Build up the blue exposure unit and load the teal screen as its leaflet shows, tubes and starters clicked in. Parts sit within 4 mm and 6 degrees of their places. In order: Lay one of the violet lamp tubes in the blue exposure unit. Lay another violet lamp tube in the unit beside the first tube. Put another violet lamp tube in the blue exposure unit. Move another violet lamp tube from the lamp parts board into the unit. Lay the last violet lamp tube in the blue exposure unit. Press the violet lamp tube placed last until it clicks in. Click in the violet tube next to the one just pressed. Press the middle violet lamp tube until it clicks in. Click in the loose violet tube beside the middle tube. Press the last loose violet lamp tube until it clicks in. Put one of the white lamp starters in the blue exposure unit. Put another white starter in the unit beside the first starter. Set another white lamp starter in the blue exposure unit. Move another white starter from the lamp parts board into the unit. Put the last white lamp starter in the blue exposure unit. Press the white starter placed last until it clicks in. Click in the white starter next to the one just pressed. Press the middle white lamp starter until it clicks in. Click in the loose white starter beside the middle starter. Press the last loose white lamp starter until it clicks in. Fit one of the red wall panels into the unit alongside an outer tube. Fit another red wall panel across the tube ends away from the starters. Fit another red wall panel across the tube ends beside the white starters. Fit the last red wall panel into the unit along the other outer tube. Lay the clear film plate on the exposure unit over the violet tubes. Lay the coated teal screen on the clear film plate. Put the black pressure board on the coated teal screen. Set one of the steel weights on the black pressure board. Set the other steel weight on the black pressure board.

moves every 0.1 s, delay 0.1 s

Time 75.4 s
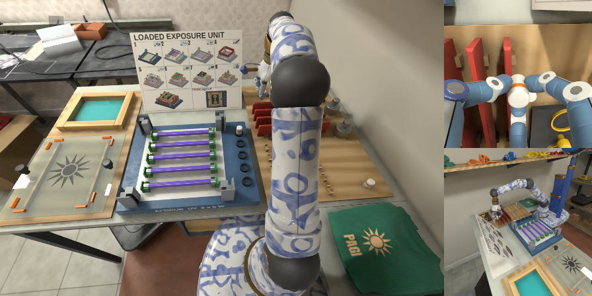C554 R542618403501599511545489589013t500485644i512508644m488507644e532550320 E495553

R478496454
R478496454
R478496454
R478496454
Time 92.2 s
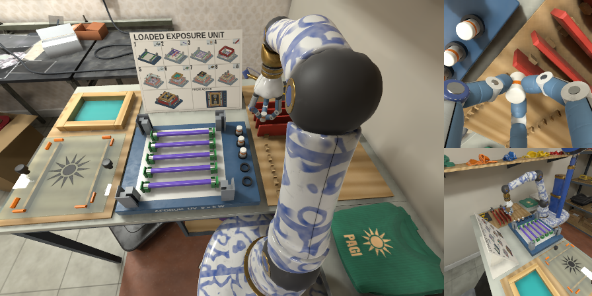C554 R537614370503600497597498524013t500485644i511506643m487509644e531535294 E495553

R478500451499509500500
R479500451498509499500
R480503452498509499500i461477456m541472450
R481508455499509500500
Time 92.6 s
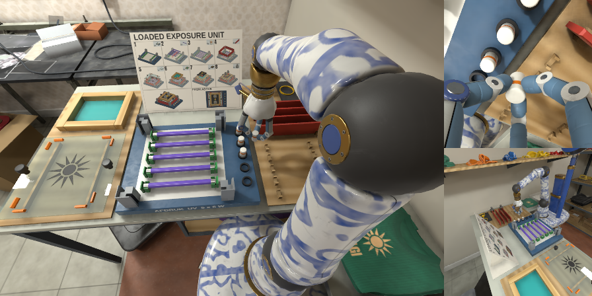C554 R527614348503600496599498511013t500485644i511506643m487509644e533531274 E495553

R486517468499506500500
R493524483499503500500
R497517494
hold
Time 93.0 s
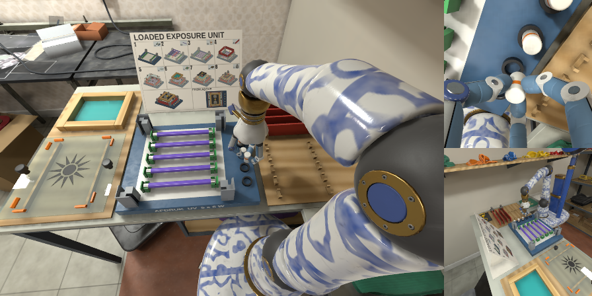C554 R521622334502600496600498502013t500485644i510506643m487508644e536530264 E495553

hold
R500500500
R500501500499501501500
R500505499499501505500
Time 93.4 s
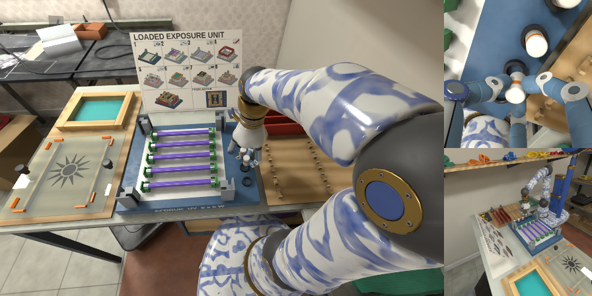C554 R521623334502600495600498501013t500485644i510506643m487508644e536530264 E495553

R500509499498500508500
R501510499499500506500t500538468i461478457m541472450
R501509500
R500507499
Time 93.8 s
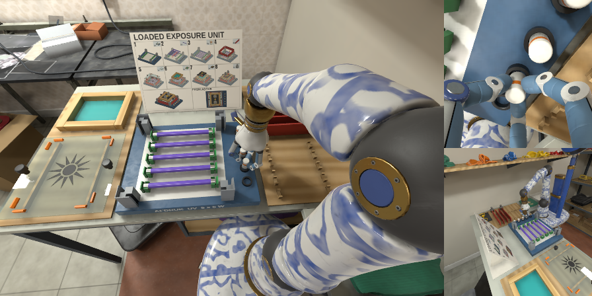C554 R520627333494600493600506501013t500485644i510506643m487508644e536530266 E495553

R500507500
R500504500
hold
Ri462477458
